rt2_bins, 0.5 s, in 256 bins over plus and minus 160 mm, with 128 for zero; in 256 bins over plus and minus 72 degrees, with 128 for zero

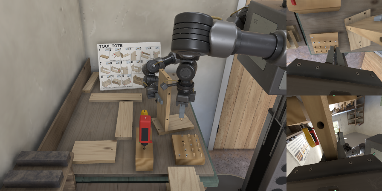R 483 -29 175, -31 95 0, -95 -31 0, 18. L 411 89 186, 0 0 -100, -24 -97 0, 6. Base. Camera 545 883 741, 3 -86 -51, -100 -5 1

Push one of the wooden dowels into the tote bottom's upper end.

0 128 128 128 128 128 128 255 147 102 212 128 128 128 255 128 128 128
